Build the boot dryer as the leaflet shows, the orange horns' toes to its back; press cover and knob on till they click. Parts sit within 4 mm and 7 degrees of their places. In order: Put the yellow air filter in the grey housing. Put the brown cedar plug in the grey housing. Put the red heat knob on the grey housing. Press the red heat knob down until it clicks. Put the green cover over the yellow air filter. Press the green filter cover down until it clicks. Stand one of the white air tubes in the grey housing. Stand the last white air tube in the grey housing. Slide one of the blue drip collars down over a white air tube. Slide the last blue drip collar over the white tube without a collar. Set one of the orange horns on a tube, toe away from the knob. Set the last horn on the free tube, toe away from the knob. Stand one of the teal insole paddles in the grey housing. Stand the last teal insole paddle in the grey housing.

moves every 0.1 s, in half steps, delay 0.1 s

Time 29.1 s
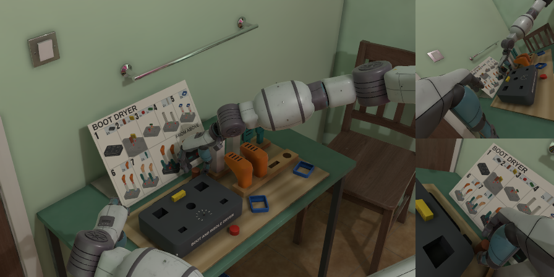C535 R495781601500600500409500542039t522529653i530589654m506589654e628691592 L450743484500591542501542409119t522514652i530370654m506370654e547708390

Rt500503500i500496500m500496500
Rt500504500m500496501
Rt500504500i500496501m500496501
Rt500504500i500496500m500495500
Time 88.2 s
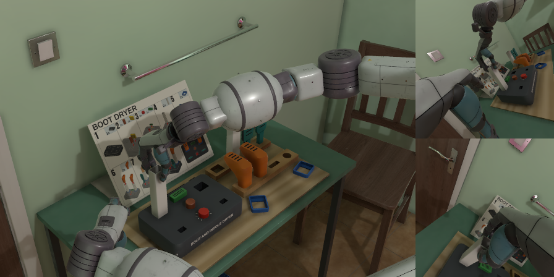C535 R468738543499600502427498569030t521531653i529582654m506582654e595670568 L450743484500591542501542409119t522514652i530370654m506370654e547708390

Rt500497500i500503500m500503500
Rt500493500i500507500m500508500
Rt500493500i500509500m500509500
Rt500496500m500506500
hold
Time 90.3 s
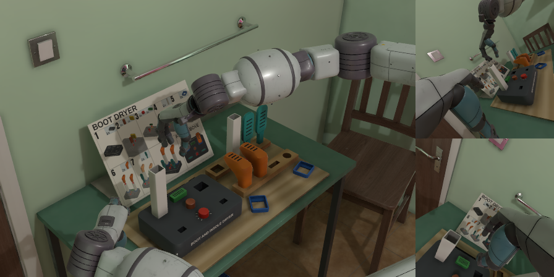C535 R483728564498600502427497569046t522525653i530591654m506591654e610665588 L451743484500591542501542409119t522514652i530370654m506370654e547708390

R562506587e572498557
R563508590e573498553
R561506591500500500500e575496547
R563506590e576496544
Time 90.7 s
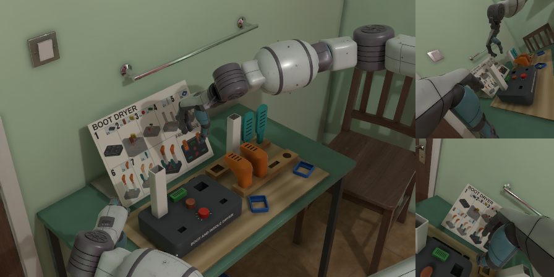C535 R497729583498600503428497569046t522525653i530591654m506591654e626665600 L450743484500591542501542409119t522514652i530370654m506370654e547708390

R564508588e575498541
R563510590500502500500e574496537
R561506589e573494534
R561504589e572492530
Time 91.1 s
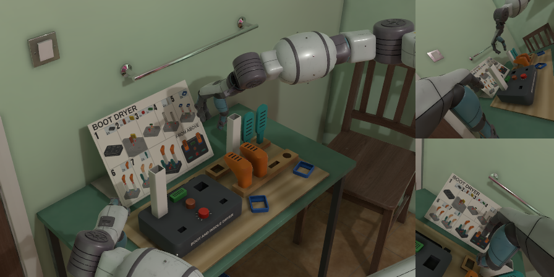C535 R511731602498600503428496570046t522525653i530591654m506591654e643664609 L451743484500591542501542409119t522514652i530370654m506370654e547708390

R562510587e572496525
R559508584e567494522
R545524563e548502514
R529544539e528512505
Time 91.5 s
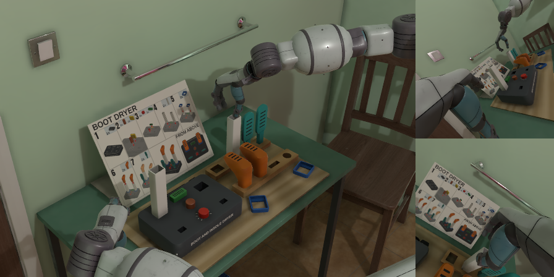C535 R524732621497600503428496570046t522525653i530591654m506591654e658662615 L450742484499591542501542409119t522514652i530370654m506370654e547708390

R511552518e511518499
R500548506e503518497
R499548497e495518496
R500534500e497512497
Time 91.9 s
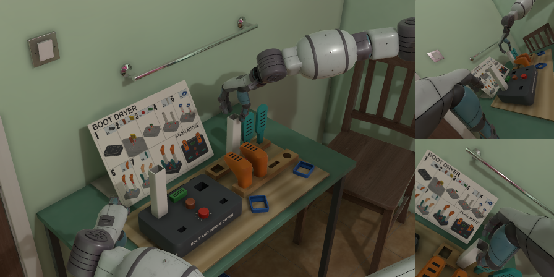C535 R528742627498600503428497570046t522525653i530591654m506591654e661666615 L450743484500591542501542409119t522514652i530370654m506370654e547708390

R500516500
hold
hold
hold
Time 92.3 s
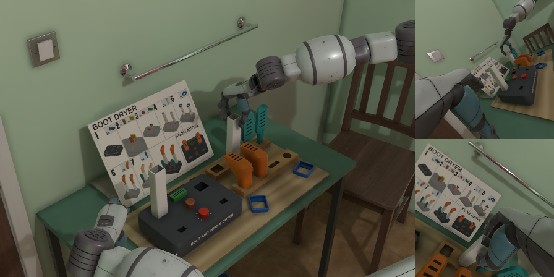C535 R528747627498600503429496570046t522525653i530591654m506591654e660667615 L450742484499591542501542409119t522514652i530370654m506370654e547708390

hold
hold
Rt500501500i500499500m500498500
R498500499t500505500i500496500m500495500
hold
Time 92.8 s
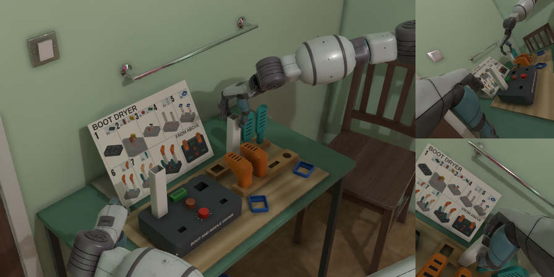C535 R528747627498600503429496570045t522525653i530591654m506591654e660667615 L450743484500591542501542409119t522514652i530370654m506370654e547708390

Rt500504500i500496500m500495500
Rt500503500i500496500m500495500
Rt500503500i500496500m500495500
Rt500503500i500496500m500495500
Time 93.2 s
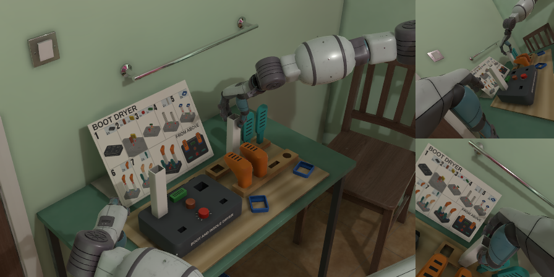C535 R527747627498600503429496570034t522530653i530586654m506584654e660668615 L450743484500591542501542409119t522514652i530370654m506370654e547708390

Rt500504500i500496500m500495500
Rt499499500i500496500m501500500
Rt499500500i500501500m500499500
R500500500t500510498i500496499m500496499
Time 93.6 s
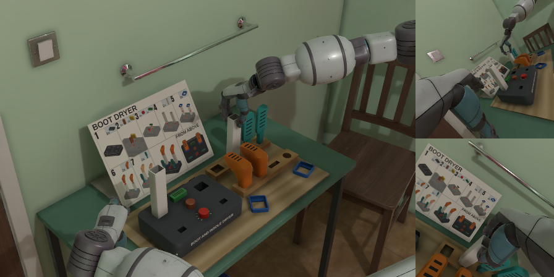C535 R527747627498600503429496570029t522531653i530582655m506581655e660667615 L450743484500591542501542409119t522514652i530370654m506370654e547708390

R500498500t502521495i499490497m500493497
R500484500t503527492i499484495m500490496
R500468500t502525492
R500450500i500484495m501490496
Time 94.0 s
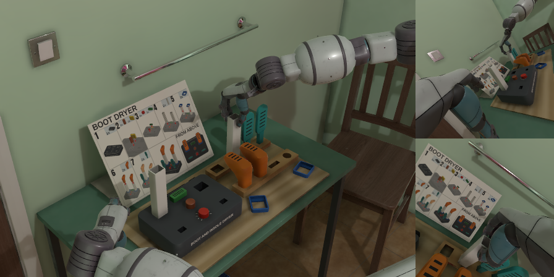C535 R527745627498600503429496570026t522534653i529581654m505580655e661666615 L450743484500591542501542409119t522514652i530370654m506370654e547708390

R499438497
R494420487e498466506
R489408475e492462504
R478408457e479468500
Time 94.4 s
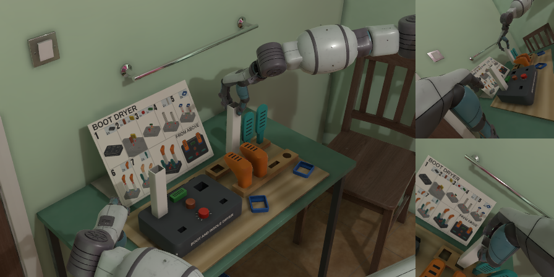C535 R527732625497600503429496570026t522534653i530581654m506580655e661662616 L451743484500591542501542409119t522514652i530370654m506370654e547708390

R469420440e465474493
R460440422e451482488
R451454411e440488483
R451476404e434496477
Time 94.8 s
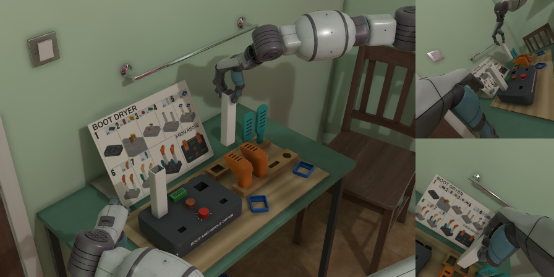C535 R520715613497600503429496570026t522534653i530581654m506580655e654656615 L450742484499591542501542409119t522514652i530370654m506370654e547708390

R449480404500500500500e431496471
R449484404e430496469
R452496402e429502466
R452518407e431512465
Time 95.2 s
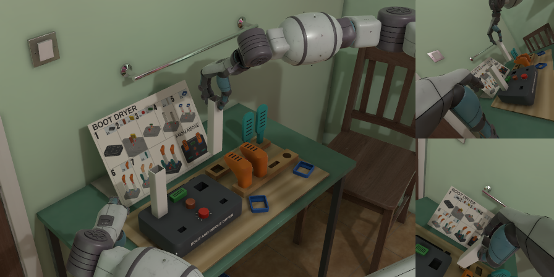C535 R509710592497600503429496570026t522534653i530581654m506580655e640655609 L450742484499591542501542409119t522514652i530370654m506370654e547707390

R455536418e440520464
R472560445e461530473
R486570472e481534481
R497562491e494528492
